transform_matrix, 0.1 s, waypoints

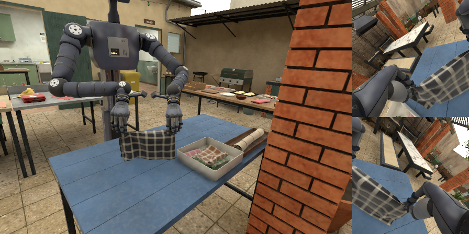R 535 -129 195, 15 -9 -98, 88 -45 17, 0, tips 16 42 123, 22 48 125, 8 51 126, -13 46 122, -28 49 109. L 643 53 194, 17 -10 -98, -82 53 -20, 0, tips 14 -38 125, 22 -50 126, 2 -48 126, -13 -47 122, -27 -49 109. Base. Camera 1284 -370 529, -77 55 -32, 56 82 4
right matrix: 0.457 0.877 0.146 0.535 0.889 -0.448 -0.094 -0.129 -0.017 0.173 -0.985 0.195; gripper: 0.000; thumb: 0.016 0.042 0.123; index: 0.022 0.048 0.125; middle: 0.008 0.051 0.126; ring: -0.013 0.046 0.122; little: -0.028 0.049 0.109
left matrix: -0.544 -0.822 0.168 0.643 -0.839 0.535 -0.101 0.053 -0.007 -0.196 -0.981 0.194; gripper: 0.000; thumb: 0.014 -0.038 0.125; index: 0.022 -0.050 0.126; middle: 0.002 -0.048 0.126; ring: -0.013 -0.047 0.122; little: -0.027 -0.049 0.109
base: 0.000 0.000 0.000

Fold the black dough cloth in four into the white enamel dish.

right matrix: 0.457 0.880 0.132 0.534 0.889 -0.448 -0.091 -0.128 -0.020 0.159 -0.987 0.195; thumb: 0.020 0.077 0.103; index: 0.018 0.026 0.113; middle: 0.005 0.039 0.119; ring: -0.013 0.047 0.122; little: -0.028 0.050 0.109
left matrix: -0.544 -0.823 0.163 0.643 -0.839 0.536 -0.093 0.053 -0.010 -0.187 -0.982 0.194; thumb: 0.021 -0.080 0.101; index: 0.017 -0.025 0.112; middle: 0.005 -0.036 0.119
